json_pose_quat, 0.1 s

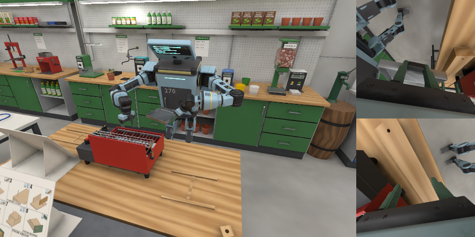R 503 -233 957, 0 -1 -100, -96 28 0, 78. L 335 69 996, -19 -54 -82, 94 -33 0, 39. Base. Camera 1474 423 1615, -85 -25 -46, -28 96 0
{"right": {"position": [0.503, -0.233, 0.957], "rotation": [0.001, 0.598, -0.801, 0.004], "gripper": 0.078}, "left": {"position": [0.335, 0.069, 0.996], "rotation": [0.172, 0.779, 0.551, -0.245], "gripper": 0.039}, "base": [0.000, 0.000, 0.000]}

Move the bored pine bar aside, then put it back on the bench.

{"right": {"position": [0.497, -0.205, 0.944], "rotation": [-0.001, 0.685, -0.729, 0.001]}, "left": {"position": [0.335, 0.069, 0.997], "rotation": [0.175, 0.778, 0.550, -0.248], "gripper": 0.026}}
